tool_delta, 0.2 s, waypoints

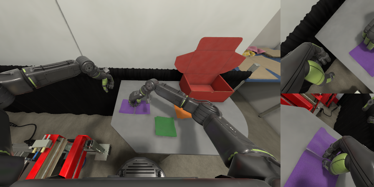R -37 566 392, 0 100 -1, -100 0 7, 0, tips 16 42 122, 21 57 125, 4 58 124, -13 56 122, -27 57 110. L -211 451 448, 1 97 -23, -33 -21 -92, 30, tips 15 -24 124, 21 -69 125, 4 -69 125, -13 -69 122, -27 -72 109. Base. Head 0 48. Camera 1360, 0 74 67, 100 0 0

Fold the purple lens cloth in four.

R500499495499500500499t501514495i500490497m501495498r500498499l500500500 L500500501499501500501t500500500i500500500m500500500r500501500l500501500 B499500500
